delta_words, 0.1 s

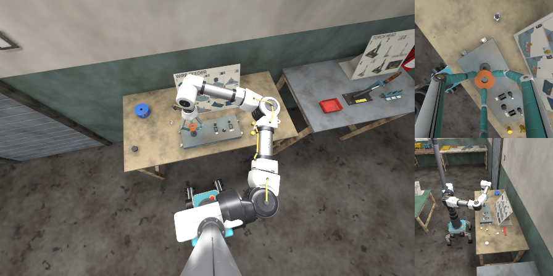R -93 820 387, -2 100 -1, 75 2 66, 44, tips 0 -25 199, 25 15 199, -26 15 199. Base. Camera 975, 0 93 36, 100 0 0

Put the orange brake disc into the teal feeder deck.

R right 1 down 7 away 1 tipnear 3 tipleft 4 close 15t500511498i484492496m516490495 B500500500
